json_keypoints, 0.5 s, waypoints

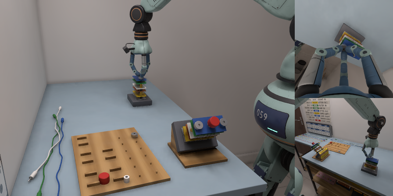R 425 -432 147, 1 -1 -100, 3 -100 1, 8, tips 0 -12 146, 9 8 146, -10 6 146. Base. Camera 708 654 405, -26 -91 -32, -96 28 0
{"arm": {"points": [424.0, -430.5, 266.6, 424.3, -417.7, 146.4, 425.0, -445.6, 146.7], "thumb": [0.0, -12.5, 145.9], "index": [9.1, 8.0, 146.3], "middle": [-9.7, 6.0, 146.3]}, "base": [0.0, 0.0, 0.000]}

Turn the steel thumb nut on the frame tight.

{"arm": {"points": [424.2, -430.0, 263.6, 433.3, -425.8, 143.6, 415.6, -435.3, 143.6], "thumb": [0.0, -8.5, 144.2], "index": [4.1, 2.2, 143.3], "middle": [-3.5, 2.0, 143.3]}, "base": [0.1, 0.1, 0.000]}
